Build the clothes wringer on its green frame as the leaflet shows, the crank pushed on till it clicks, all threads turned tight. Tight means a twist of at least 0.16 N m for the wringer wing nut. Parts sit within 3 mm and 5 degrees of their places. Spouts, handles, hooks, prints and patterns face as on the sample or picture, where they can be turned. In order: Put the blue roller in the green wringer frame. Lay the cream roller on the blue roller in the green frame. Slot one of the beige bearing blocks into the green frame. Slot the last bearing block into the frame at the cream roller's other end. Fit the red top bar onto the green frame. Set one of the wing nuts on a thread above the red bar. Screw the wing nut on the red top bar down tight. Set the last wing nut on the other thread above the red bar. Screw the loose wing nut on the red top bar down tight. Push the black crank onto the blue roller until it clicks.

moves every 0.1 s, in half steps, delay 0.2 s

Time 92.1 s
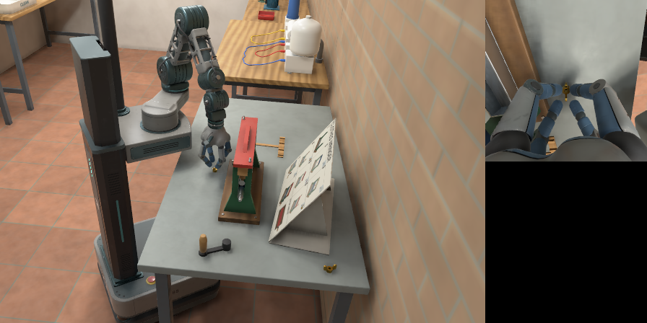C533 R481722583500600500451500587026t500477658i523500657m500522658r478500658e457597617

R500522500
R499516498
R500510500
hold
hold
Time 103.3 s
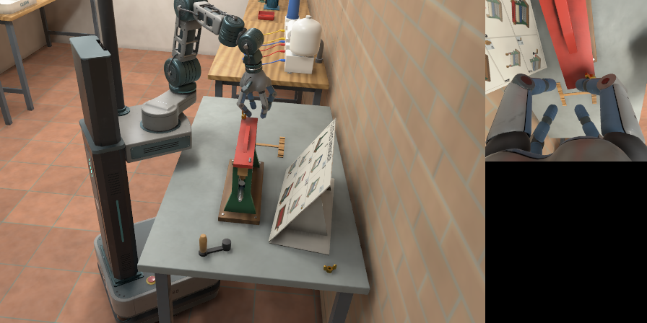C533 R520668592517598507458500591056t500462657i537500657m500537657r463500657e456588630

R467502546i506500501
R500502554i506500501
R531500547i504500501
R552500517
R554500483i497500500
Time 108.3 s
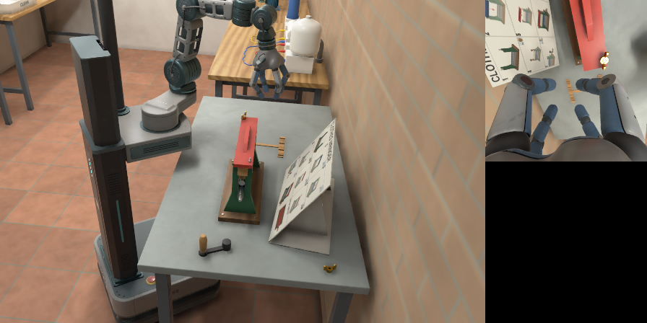C533 R530650595517599496460510591056t500462657i537500657m500537657r463500657e457588634

B494500506
B490500511
B486500515
B482500519
B479499524
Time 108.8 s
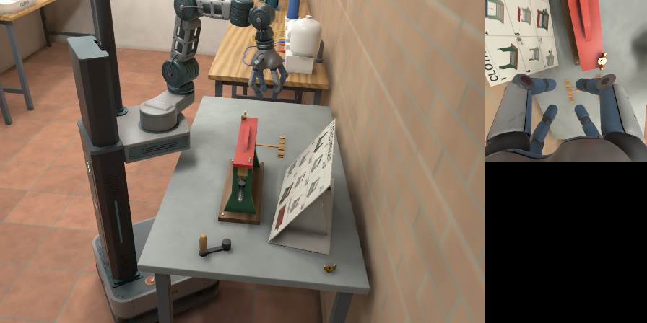C533 R528650595517599496458510590056t500462657i537500657m500537657r463500657e455588633

B475499528
B471499530
R498500501 B467499533
B463499538
B460498542
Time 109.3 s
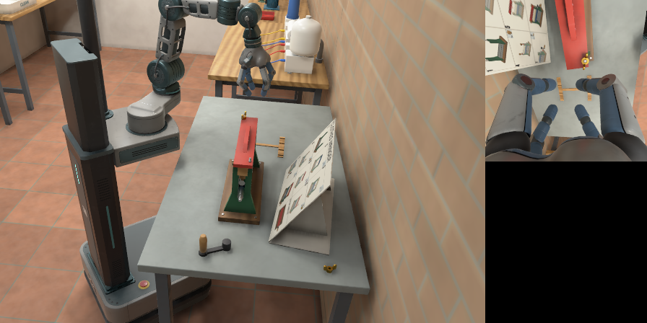C533 R517650600517599498450511586056t500462657i537500657m500537657r463500657e440588630

B457498545
B454498547
B451498549
B448497554
B445497557
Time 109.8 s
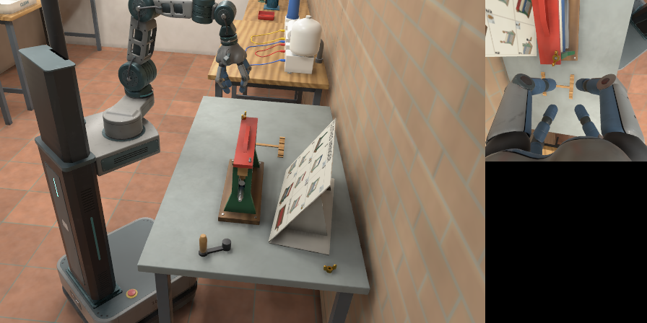C533 R495650605517599501436511576056t500462657i537500657m500537657r463500657e415588622

R500498500 B442497558
B440496560
B438496564
B436496565
B434496566
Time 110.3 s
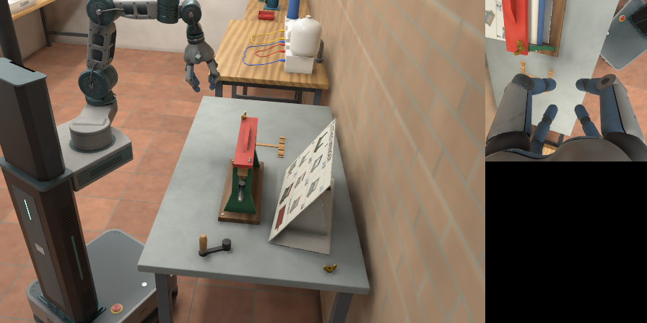C533 R466650605517599505421511560056t500462657i537500657m500537657r463500657e383588604

B432495569
B431495571
B430495571
B428495572
B427495573
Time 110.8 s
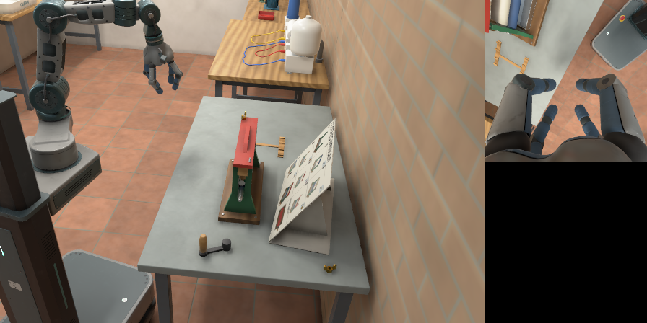C533 R431650597515599509408511537056t500462657i537500657m500537657r463500657e352588574

R499500498 B427494574
B428494575
B427494573
B427494572
R502500499 B427494573
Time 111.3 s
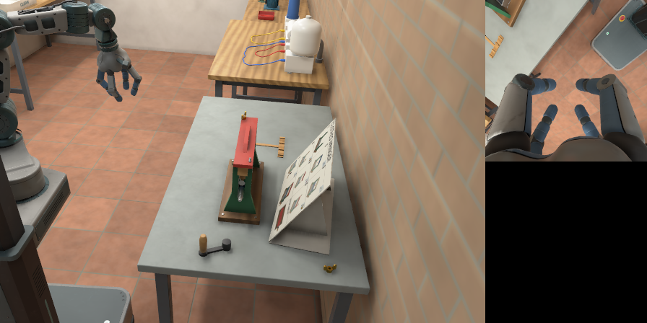C533 R397650578512599513401511508056t500462657i537500657m500537657r463500657e329588532

B428494572
B429494571
B430494570
B431495568
B432495566
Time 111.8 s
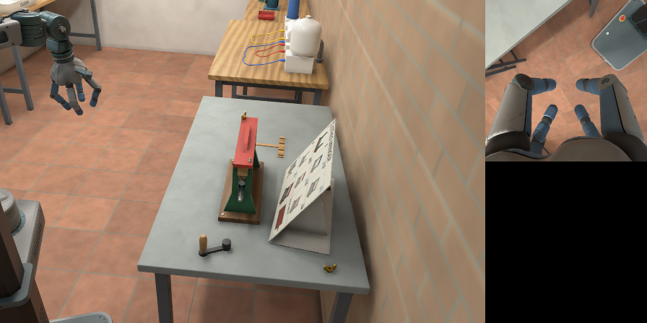C533 R371650550507599516403511479056t500462657i537500657m500537657r463500657e318588486

B434495565
B435496563
B437496559
B440496558
B443496556
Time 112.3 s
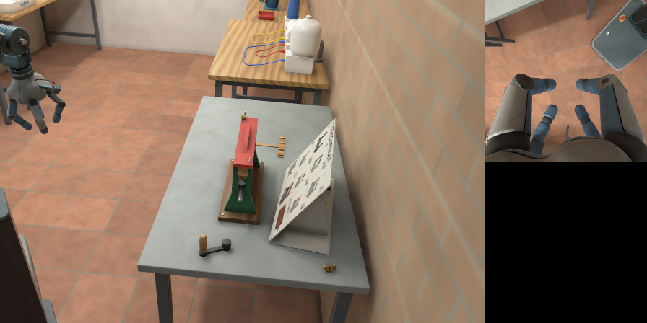C533 R354650518503598517412511453056t500462657i537500657m500537657r463500657e322588442

R501500502 B445497552
B447497549
B450498547
B453498544
B456498541
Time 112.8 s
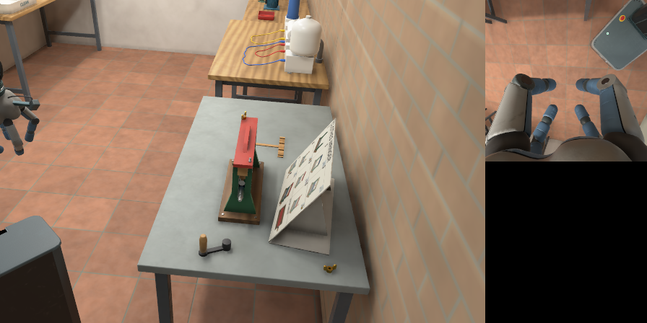C533 R348650488499598517426511434056t500462657i537500657m500537657r463500657e334588406

B460498538
B463499534
R501502502 B466499530
B470499527
B474500524
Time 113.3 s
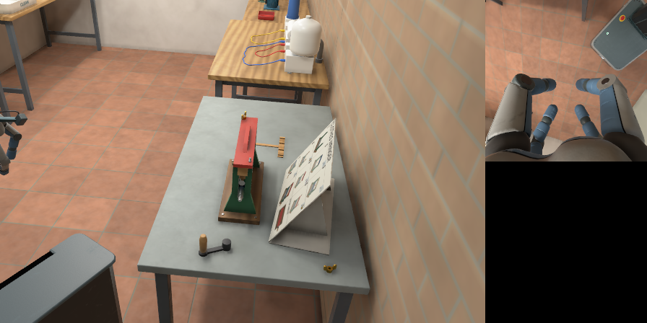C533 R348650465496598517438511422056t500462657i537500657m500537657r463500657e348588382

B477500519
B481500517
B485500514
R499500502 B489500511
B493500508
